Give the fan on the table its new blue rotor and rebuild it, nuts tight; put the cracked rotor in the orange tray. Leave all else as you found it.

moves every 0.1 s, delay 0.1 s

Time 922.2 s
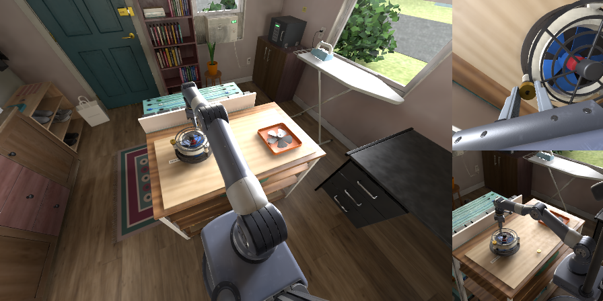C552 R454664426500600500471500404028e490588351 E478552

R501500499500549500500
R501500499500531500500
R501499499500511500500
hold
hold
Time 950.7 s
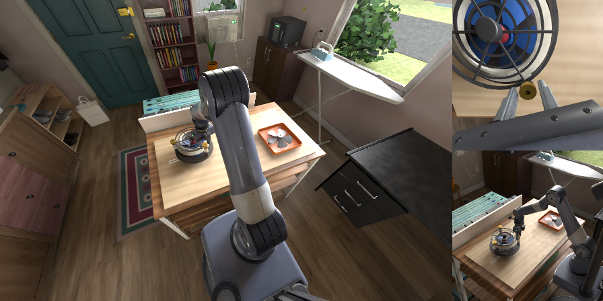C552 R472664384500600500570500572039e501549327 E478552

R501499500500444500500
R501499500500444500500
R501499499500445500500
R501500499500446500500
R500500500500446500500
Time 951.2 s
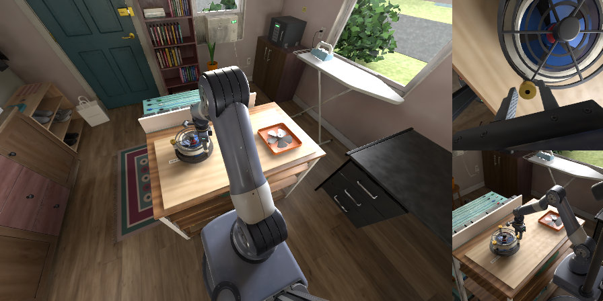C552 R472663384500600500474500596039e501549327 E478552

R500499500500445501500
R501499499500445501500
R502499499501446500500
R501499499501446500500
R500499499500446500500
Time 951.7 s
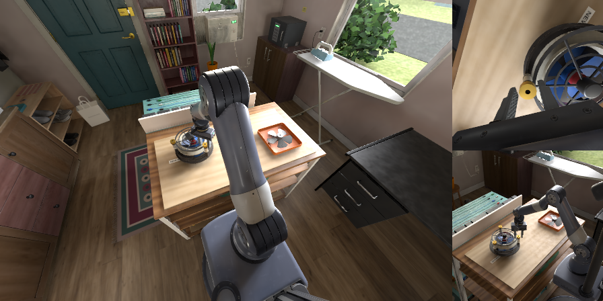C552 R472663384500600500403500526039e501549327 E478552

R501500500500460500500
R501500500500480500500
hold
hold
R501499499500500501492
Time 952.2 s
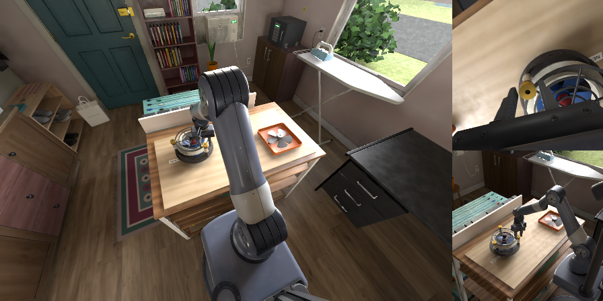C552 R472664384500600500402500479039e501549327 E478552

hold
hold
R500499499500500500492
hold
hold
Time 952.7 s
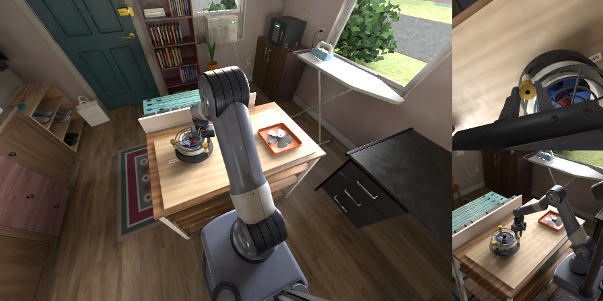C552 R472664384500600500402500479028e501549327 E478552

R501499500500504500500
R501499500500522500492
R501499500500542499500
R501500499500552499500
R501500499500554500500
R501499499500556500500
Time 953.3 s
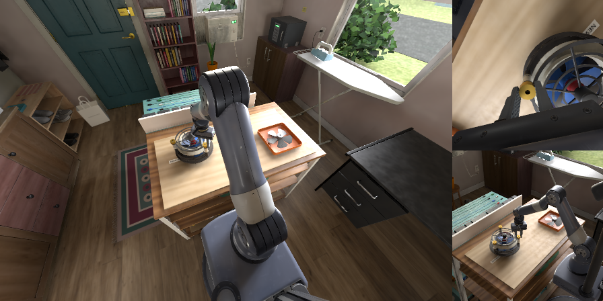C552 R472664384500600500405500531028e501549327 E478552

R501499499500555499500
R501499499499555500500
R501499499499556500500
R501499499499555500500
R501499499499556500500
